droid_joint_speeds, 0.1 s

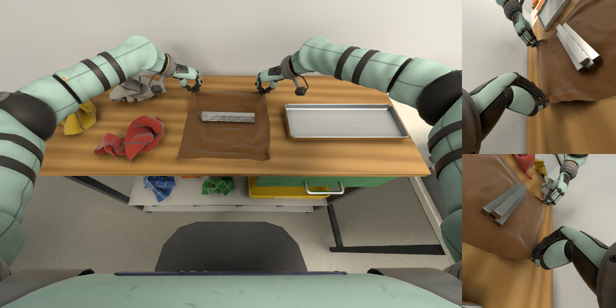R joints 80 47 -81 69 126 -43 -42, 623 -118 893, 19 2 -98, 29 96 8, 0, tips 13 36 103, 17 47 106, 3 44 104. L joints 71 45 -64 68 115 -53 -35, 631 133 894, 19 -2 -98, -32 94 -8, 0, tips 14 -36 102, 18 -48 105, 4 -44 103. Torso joints 248. Base. Head 0 55. Camera 127 0 1355, 47 0 -88, 0 -100 0

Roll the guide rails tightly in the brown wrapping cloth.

[0.07, 0.34, -0.16, 0.69, -0.61, 0.57, 0.20, 1.00, 0.000, 0.000, 0.000, 0.000, 0.000, 0.000, 0.000, 0.000, 0.000, -0.09, 0.33, -0.04, 0.71, -0.54, 0.41, 0.18, 1.00, 0.000, 0.000, 0.000, 0.000, 0.000, 0.000, 0.000, 0.000, 0.000, 0.000, 0.000, 0.000, 0.00, 0.00, 0.00]
